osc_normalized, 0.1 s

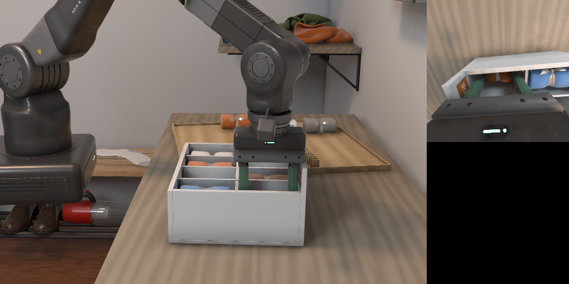R 514 -399 64, 0 0 -100, -99 13 0, 64. Base. Camera 363 -1267 419, 7 96 -28, 100 -7 0

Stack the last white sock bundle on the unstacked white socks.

[0.003, 0.002, 0.084, 0.000, 0.000, 0.000, -0.27, 0.000, 0.000, 0.000]
